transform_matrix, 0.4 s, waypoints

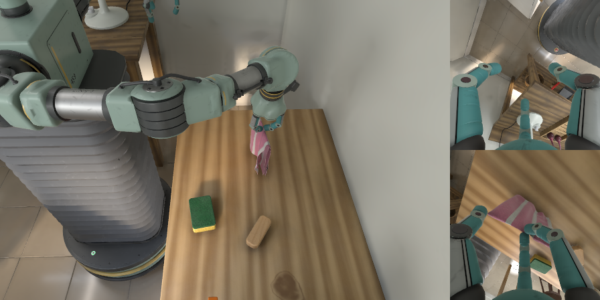R 625 -112 965, -2 17 -98, 11 -98 -18, 46, tips 0 -76 147, 8 2 146, -8 3 146. L 299 323 1094, 0 0 -100, -42 -91 0, 89, tips 0 53 147, 45 -26 147, -46 -27 147. Camera 503 -720 1602, 1 63 -77, 100 -2 0
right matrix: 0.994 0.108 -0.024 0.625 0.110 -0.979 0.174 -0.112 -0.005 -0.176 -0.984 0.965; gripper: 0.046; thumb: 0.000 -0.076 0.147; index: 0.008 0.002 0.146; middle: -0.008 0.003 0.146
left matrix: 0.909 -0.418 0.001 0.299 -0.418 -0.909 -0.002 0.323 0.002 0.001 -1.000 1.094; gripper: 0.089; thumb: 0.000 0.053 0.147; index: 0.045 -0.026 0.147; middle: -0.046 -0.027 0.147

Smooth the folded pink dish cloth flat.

right matrix: 0.994 0.108 -0.021 0.646 0.110 -0.979 0.173 -0.109 -0.002 -0.174 -0.985 0.987; gripper: 0.031; index: 0.004 0.002 0.144; middle: -0.004 0.003 0.144
left matrix: 0.908 -0.418 0.001 0.299 -0.418 -0.908 0.000 0.323 0.001 -0.001 -1.000 1.094; gripper: 0.090; index: 0.045 -0.027 0.147; middle: -0.046 -0.026 0.147
